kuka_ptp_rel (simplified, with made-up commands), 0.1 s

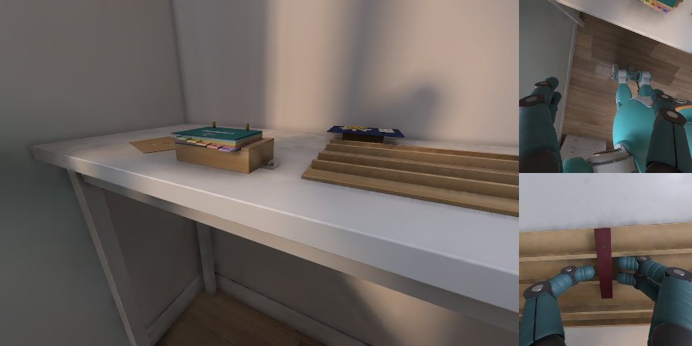R joints 111 104 -86 132 99 -77 -23, 379 -322 14, -1 0 -100, 26 97 0, 28, tips 0 -23 130, 12 22 130, -12 22 130. L joints 145 103 -70 141 -43 102 -15, 261 252 204, 0 0 -100, 0 -100 0, 126, tips 0 75 145, 12 -74 147, -12 -74 147. Torso joints 379. Base. Camera 185 20 92, 91 20 -35, 22 -98 0

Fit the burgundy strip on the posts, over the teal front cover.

R: GRIP(17.9)
